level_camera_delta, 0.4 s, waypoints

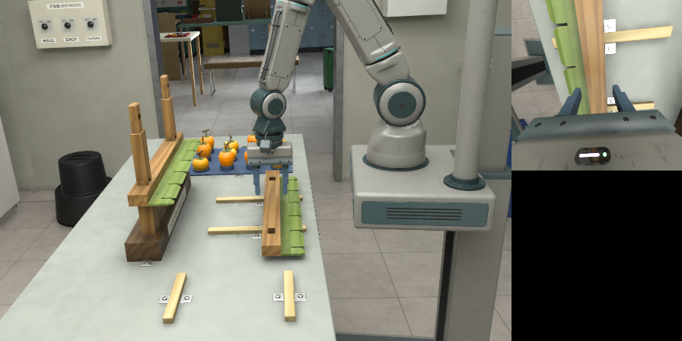R 15 513 1186, 0 100 0, -100 0 4, 58. Base. Camera 581, -2 36 93, 100 5 0

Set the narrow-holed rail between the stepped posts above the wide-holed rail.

R501541499500500500500 B500500500
